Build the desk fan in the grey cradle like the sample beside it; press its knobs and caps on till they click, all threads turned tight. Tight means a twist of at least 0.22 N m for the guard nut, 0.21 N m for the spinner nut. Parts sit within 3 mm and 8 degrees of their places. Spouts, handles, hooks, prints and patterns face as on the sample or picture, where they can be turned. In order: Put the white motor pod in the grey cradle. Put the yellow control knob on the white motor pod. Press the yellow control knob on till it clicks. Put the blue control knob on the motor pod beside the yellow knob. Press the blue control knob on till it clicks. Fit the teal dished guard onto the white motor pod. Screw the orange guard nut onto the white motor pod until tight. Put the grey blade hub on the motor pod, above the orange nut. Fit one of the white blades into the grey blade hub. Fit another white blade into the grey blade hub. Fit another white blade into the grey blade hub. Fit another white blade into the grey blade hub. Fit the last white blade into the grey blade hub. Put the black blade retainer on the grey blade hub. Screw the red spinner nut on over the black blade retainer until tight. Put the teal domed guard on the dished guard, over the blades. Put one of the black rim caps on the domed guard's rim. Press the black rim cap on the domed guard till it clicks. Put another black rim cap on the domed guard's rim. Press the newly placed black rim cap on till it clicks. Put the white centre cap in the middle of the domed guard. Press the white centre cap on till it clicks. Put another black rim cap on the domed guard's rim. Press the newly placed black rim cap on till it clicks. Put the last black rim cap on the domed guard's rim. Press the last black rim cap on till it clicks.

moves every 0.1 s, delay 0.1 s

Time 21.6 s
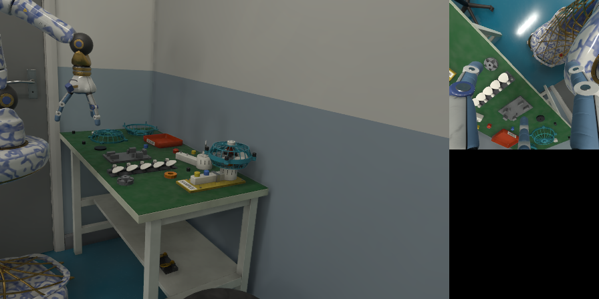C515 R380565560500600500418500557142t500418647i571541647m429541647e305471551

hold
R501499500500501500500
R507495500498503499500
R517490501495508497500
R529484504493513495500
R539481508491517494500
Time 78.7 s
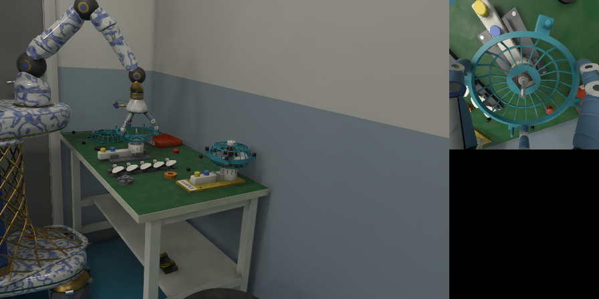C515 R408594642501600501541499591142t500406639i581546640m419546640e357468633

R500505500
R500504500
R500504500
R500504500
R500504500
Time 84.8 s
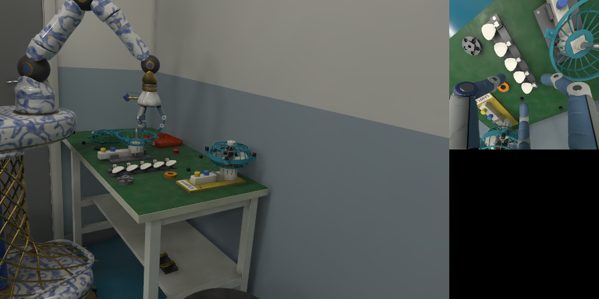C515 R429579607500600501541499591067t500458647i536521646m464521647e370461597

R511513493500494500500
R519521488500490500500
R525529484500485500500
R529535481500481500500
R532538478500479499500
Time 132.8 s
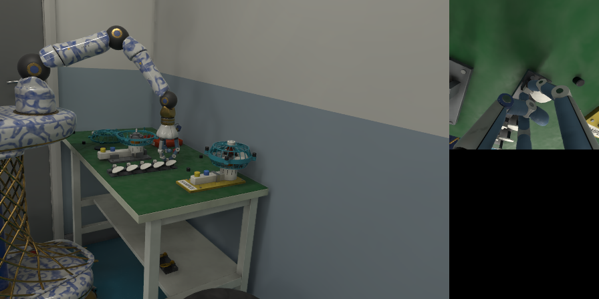C515 R447614621501600501558500418022t500527603i514508646m488506646e389494630

Rt500500499
Rt500500501m505498498
Rt500500502i493499498m504499498
Rt500500501
R500499500t500499498
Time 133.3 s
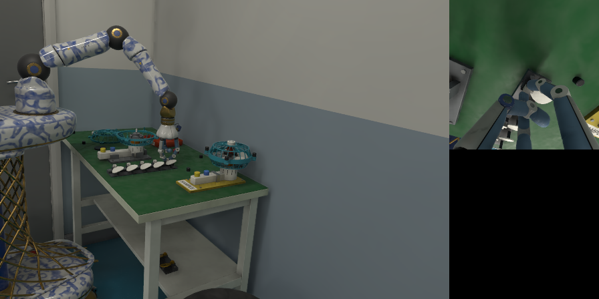C515 R447614621501600501558500418021t500528602i514507647m490505646e389494630

R500495500t500499499
R499489500t500499499i494498497
R498480500500501500500t500500498m505499498
R497471501500503500500
R490461504500508500500
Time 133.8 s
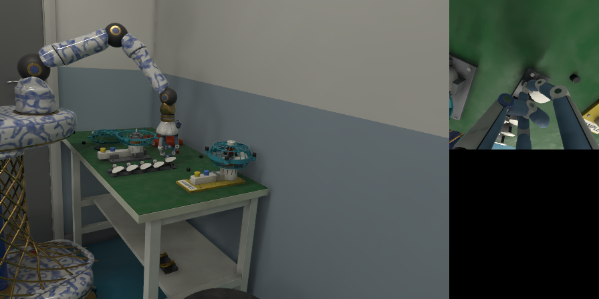C515 R446610621501600501557500418020t500527600i513506646m489505646e387491630

R480456508500515501500
R469456512499525501500
R461459516499535501500
R456466519500541501500
R454474519500544501500e453479518
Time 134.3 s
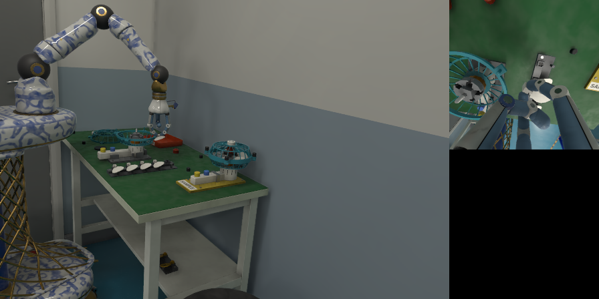C515 R431585628501600501516501401020t500527599i513506646m489505646e365470637

R455489518500544501500
R459503518500540501500
R466512514499531502500
R474515510499521501500
R483513507500513501500
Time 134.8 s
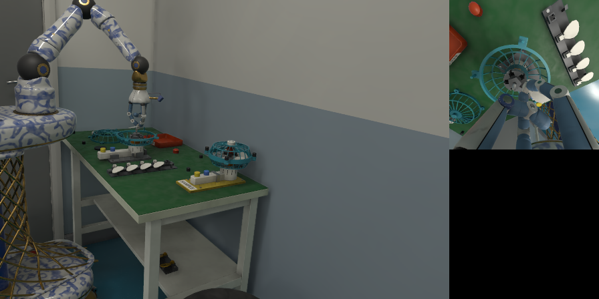C515 R411583637501600501451501413020t500527599i513506646m489505646e350467645

R490509504500507501500
R496505501500503500500
R499502500500501500500
hold
hold
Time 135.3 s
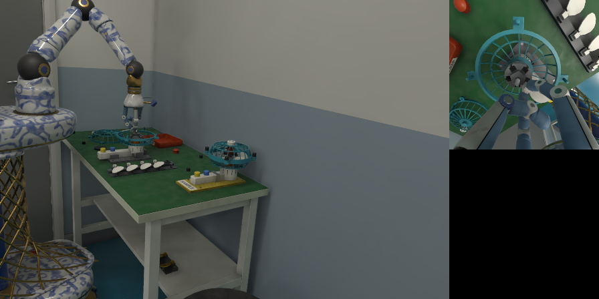C515 R406588639501600500439501420020t500527599i513506646m489505646e348468647

hold
R500499500500499499500
R500499500500496497500
R499501499501494496500
R498503498501493496500
R499504498500495497500
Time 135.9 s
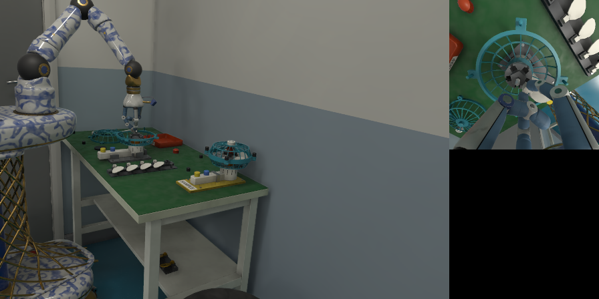C515 R406588639504600501444503417020t500527599i513506646m489505646e347466646

R499505499
R500505500
R501505501
R501505501
R500504501
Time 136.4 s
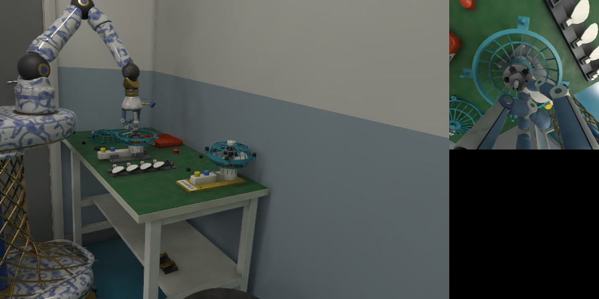C515 R406591639506600501447504415020t500527599i513506646m489505646e349467646

R500504500
R500505500
R500505500
R500504500
R500504500
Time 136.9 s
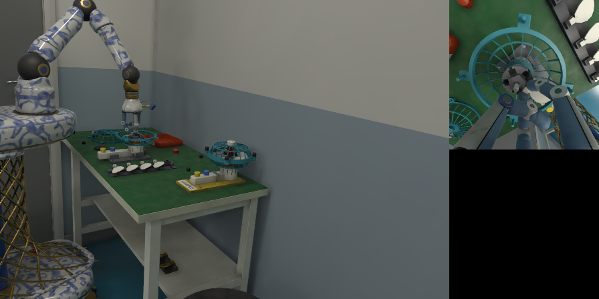C515 R406593639507600501447504415020t500527599i513506646m489505646e350468647

R500504500
R500503500
R500500500t500499499
hold
Rt500499499m504500499
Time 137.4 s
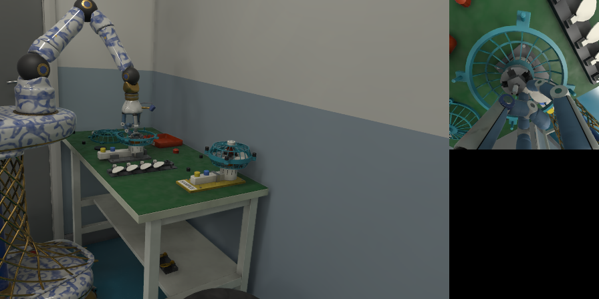C515 R406594639507600501447504415019t500527598i513506646m489505645e351469647

hold
hold
Rt500501500
Rt500501501i504502500m496502500
Rt500501502
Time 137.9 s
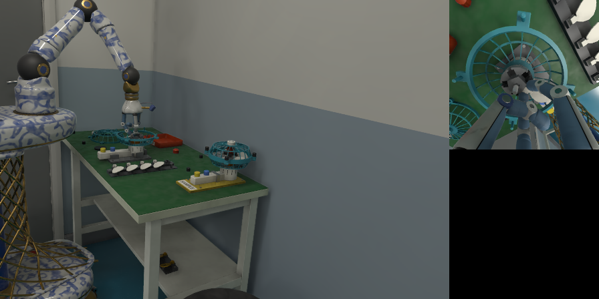C515 R406594639507600501447504415021t500527598i514506646m488505646e351469647

Rt500501502
Ri503502500m496502500
Rt500499498i501501500
Rt500499499m497502499
Rt500499499i499499500m497502500
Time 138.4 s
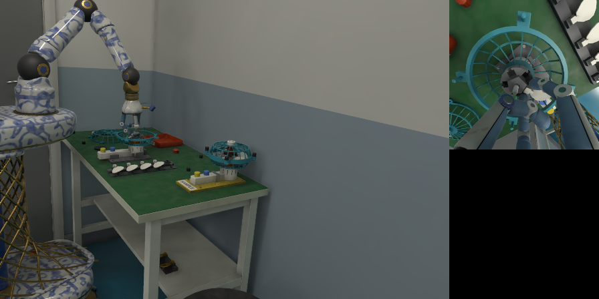C515 R406594639507600501447504415027t500527598i517508646m484508645e351469647

Rt500500499i499500500m499501501
hold
Rt500500501m501500501
Rt500500501m503501501
R501500500t500501502m504501501
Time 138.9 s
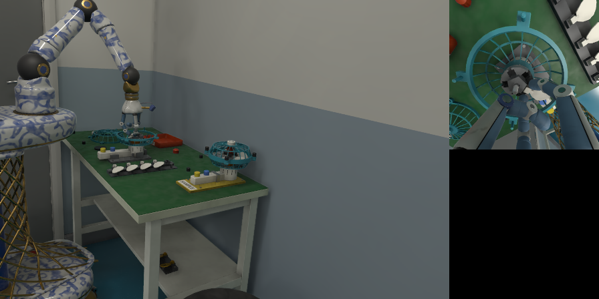C515 R406594639506600501447504415027t500527598i517508646m483509646e351469647

Rt500501502
R500499500t500501502m501501501
R500493500t500501503m498501501
R502486499500498500500m497501500
R510481492500490500500i500501501m498500500
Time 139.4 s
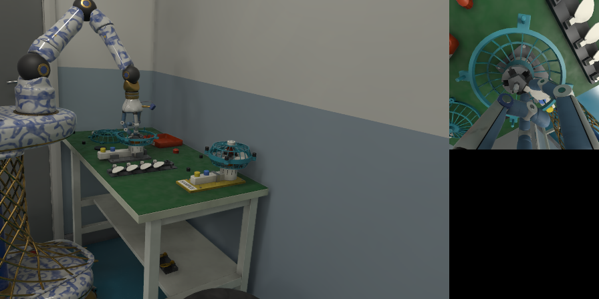C515 R406591639507600501448504414028t500529602i517508646m484510647e349467646

R520481483499480501500
R529487475498469502500
R536495470497459502500
R538507468498454502500
R536520469499455502500
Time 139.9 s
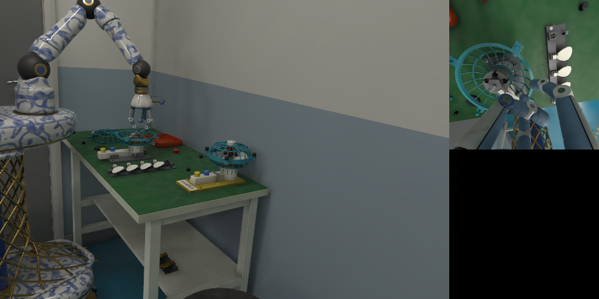C515 R420586627503600501500501400029t500529603i517509647m484510647e358466638

R531531474499463501500
R525538479499471500500
R518536485500480500500
R512529490500488500500
R507520493500493499500
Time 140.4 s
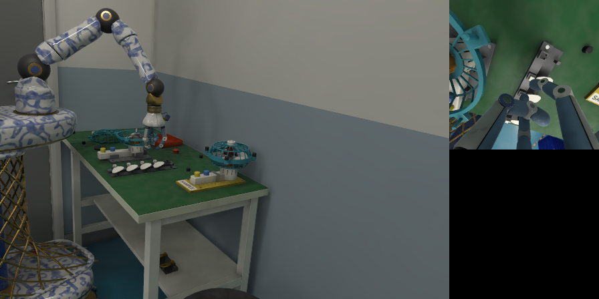C515 R434605613500600500555500416028t500529603i517509647m484510647e382481627

R504513496500496499500
R502505498500498500500
R501501500
hold
hold
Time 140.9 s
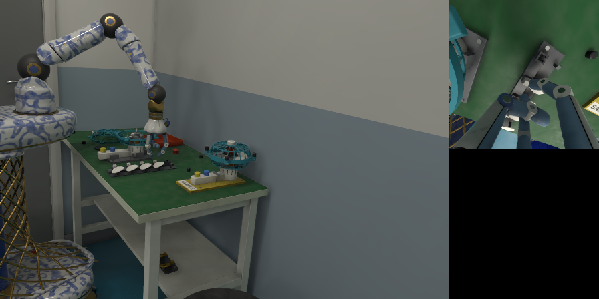C515 R435608612500600500558500419029t500529603i517509647m484510647e384483626

R499500500
hold
hold
R500508500
R500516500
R500515500501500499500
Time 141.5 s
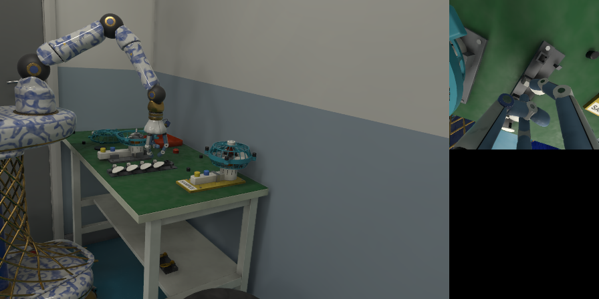C515 R435611612500600500558500419029t500529603i517509647m484510647e386485626

R499510500
R499505500500500500500
hold
hold
hold
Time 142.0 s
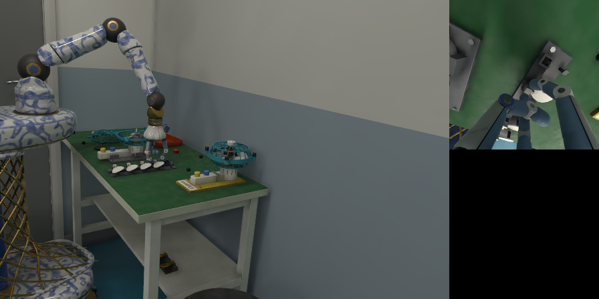C515 R435615612501600501558500419029t500529603i517509647m484510647e387487625

Ri494497499m506496499
hold
Ri494497498m506496498
Ri493496497m507496497
Rm508496496
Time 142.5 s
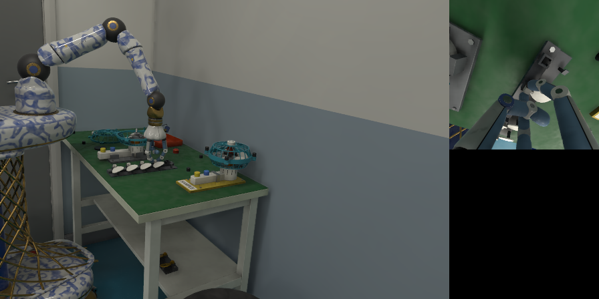C515 R435615612501600501558500419023t500529603i514507647m488506646e387487625

hold
Ri492498497
hold
hold
Rt500499499
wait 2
R500495500
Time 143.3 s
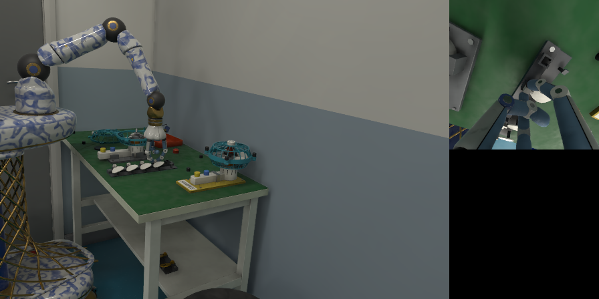C515 R435615612501600501558500419022t500528602i514507647m488506646e387487625

R499490500
R499482501
R498475502t500501501
R495467506t500500499m506500497
R490461510500499500500m506500498
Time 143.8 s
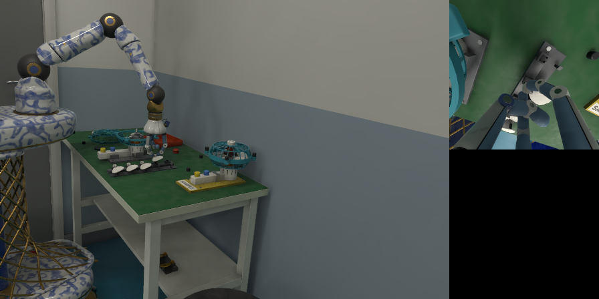C515 R434607613501600501558500419020t500528602i513506647m489504645e383482625

R483457517500498500500t500499499
R478457522500498501500t500499499
R475465526500498501500
R474477528499497501500
R473490529499497501500
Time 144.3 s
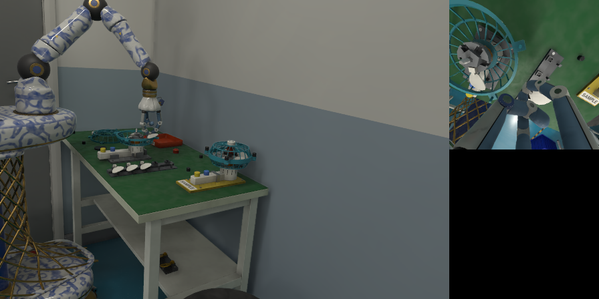C515 R425585623501600501561500420019t500527600i513506647m489504645e366466629

R473501528500497501500
R477508524
R482510518500498500500
R487509512
R492506508
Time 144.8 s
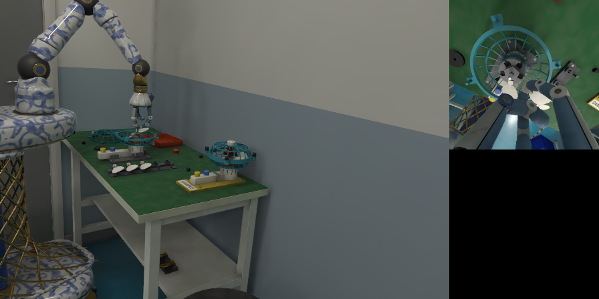C515 R412586638501600500565500424019t500527600i513506647m489504645e356463634

hold
R499501501
hold
hold
hold
R501500499501498501500
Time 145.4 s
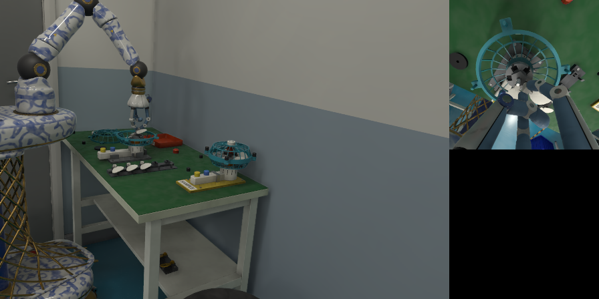C515 R410587639501600500565500424019t500527600i513506647m489504645e356463635

R501500498504495501500
R501501498505494501500
R501502497505494501500
R501504497505495501500
R501504498
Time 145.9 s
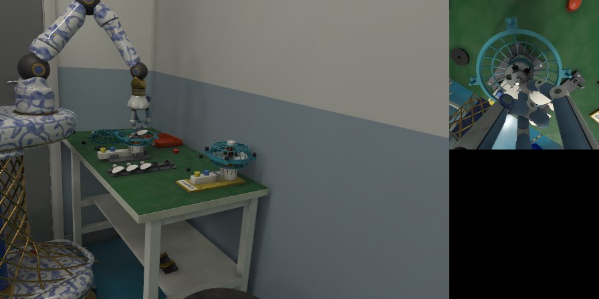C515 R411588638499600508571506430019t500527600i513506647m489504645e359463630

R500504500501499500500
R499505502
R499505501
R500505500
R500505500
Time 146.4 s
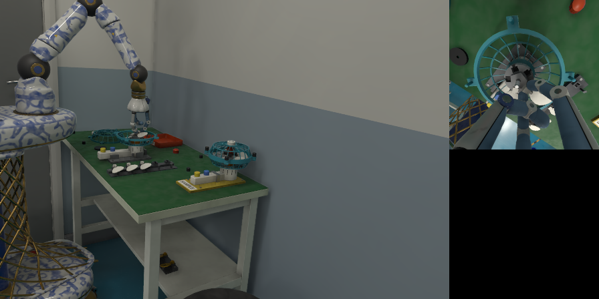C515 R410591639498600509573508432019t500527600i513506647m489504645e362464629

R500504500
R500504500
R500505500
R500505501
R500505500
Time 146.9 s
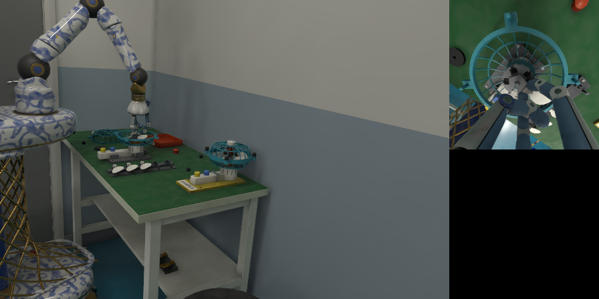C515 R411594639498600509572508432019t500527600i513506647m489504645e364465630

R500504500
R500499500t500500498i496499499
Rm505500498
R499500500t500500499
Ri495499498
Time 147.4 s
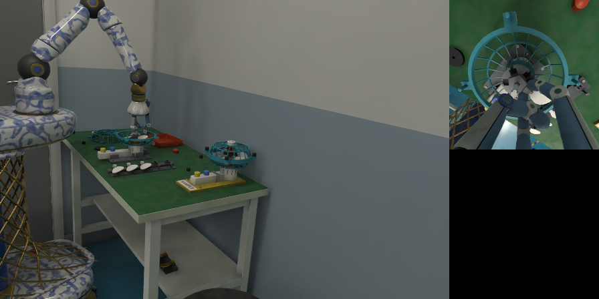C515 R411594639499600509572508432020t500527598i513507647m489504645e364465630

Rt500501501
Rt500501502
Rt500500501i504502500m496502500
Rt500499499
Rt500499499
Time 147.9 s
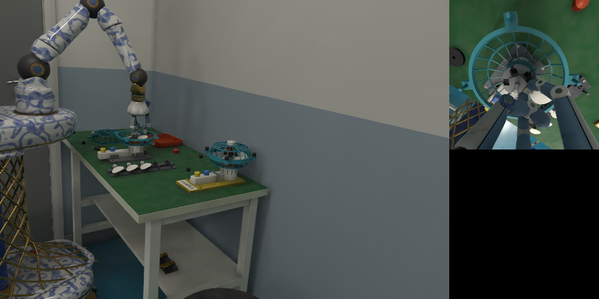C515 R410594639498600509573508432023t500527599i516508647m487506645e364465630

Rt500499499i503502500m497502500
Rt500500499m496502500
Ri500501500m497502500
Ri499500500m499501500
Rt500500501i499499500
hold
Rt500501502
Rt500501502
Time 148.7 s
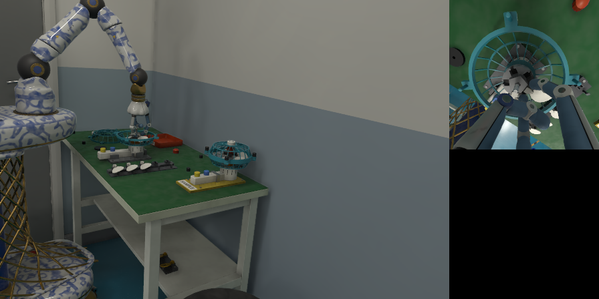C515 R410594639498600509572508432028t500528601i517509647m483508645e364465630

Rt500501502
Rt500501502
R500498500
R501489499t500500501
R502481494499501500500
R507479481498503500500i500501500m500501501
R514484466497505500500
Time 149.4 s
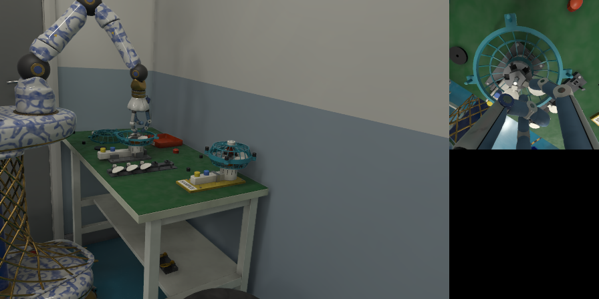C515 R412588635499600508571507430028t500528602i517509647m483508646e361462628

R520495453497508500500
R521509449496509500500
R518527453496508499500
R515539462496507499500
R511540473497505499500
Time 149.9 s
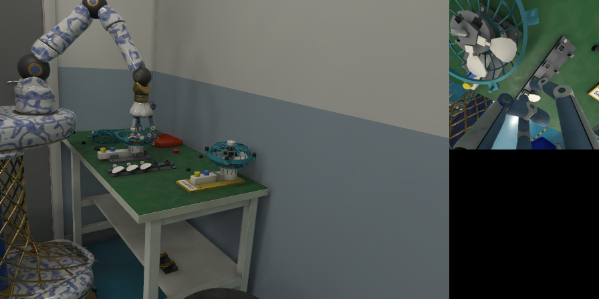C515 R421596610500600502560502420029t500528602i517510647m483509646e373469622

R507535483
R504524489499501499500
R502514494
R500506498
hold
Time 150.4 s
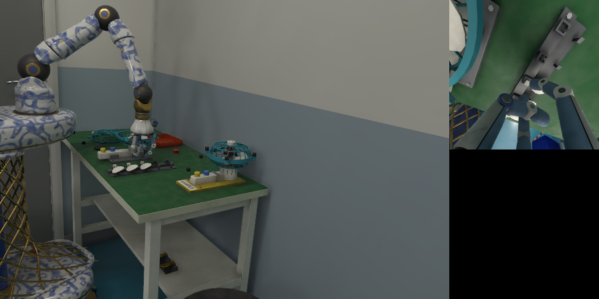C515 R423608604500600500558500419029t500528602i517510647m483509646e382477620

hold
hold
hold
R501508500
R501516500
R501515501
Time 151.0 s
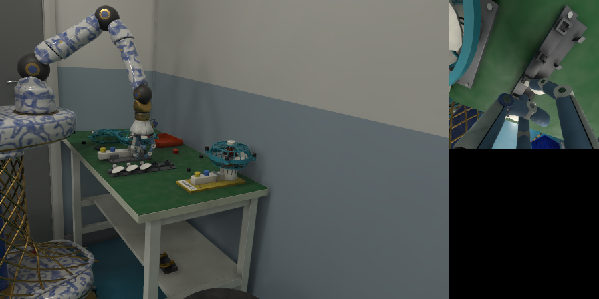C515 R423609604500600500558500419029t500528602i517510647m483509646e383478619

R500510500
R499505500
hold
R500500500
hold
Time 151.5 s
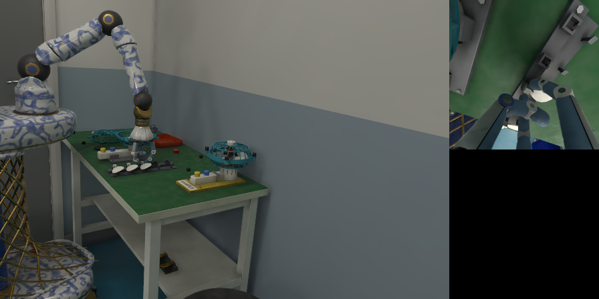C515 R423615604500600500558500419029t500528602i517510647m483509646e385481619

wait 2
Ri495497499m505498499
hold
Ri494497499m505498499
Ri494497498m505497499
Ri493497498m505497499
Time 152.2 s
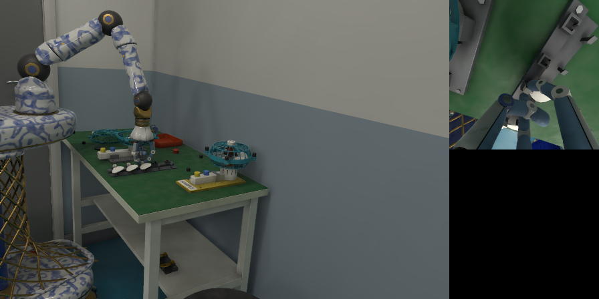C515 R423614604501600500558500419023t500528603i514507646m487507646e385481618

hold
Rm506498498
hold
Rt500499498i494498497
hold
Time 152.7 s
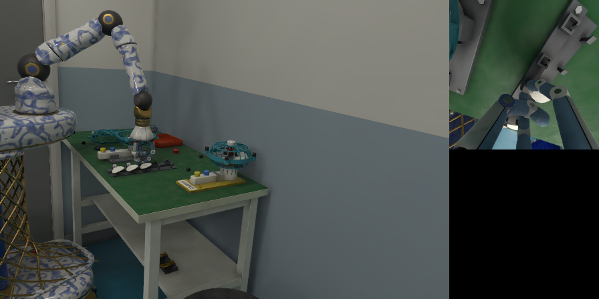C515 R424614604501600500558500419021t500528603i513506647m489506646e385481618

hold
R499495500t500500499
R499488501i493498497
R499479502500499500500t500501501
R499471504500497500500t500501500
R496463512500490500500
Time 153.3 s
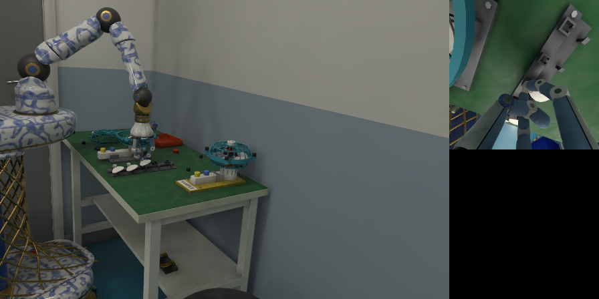C515 R423609604501600500559500419020t500528600i513506646m489505646e382477619

R493457520500482500500
R491453529500473500500
R489455534500465501500
R488465537500461501500
R488478539500458500500
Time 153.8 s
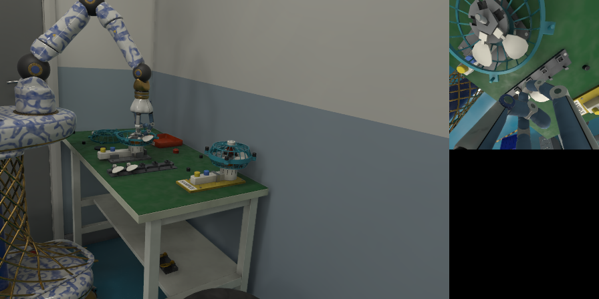C515 R419586617501600501586500449021t500529600i513506646m489505646e365462622

R487493540500457500500
R487505539500459501500
R489512533500466501500
R491515526500475500500
R493512519500484500500
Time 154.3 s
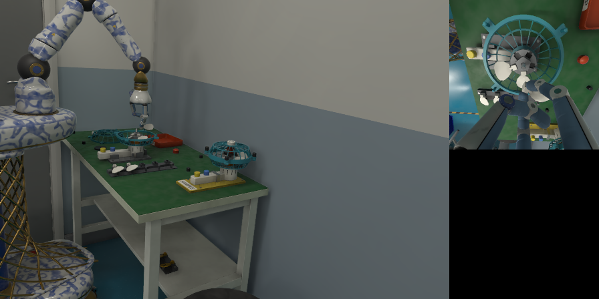C515 R413584639500600500596500526020t500528600i513506646m489505646e360461625

R496508512501490500500
R499504505
hold
R500500500500500500500
hold
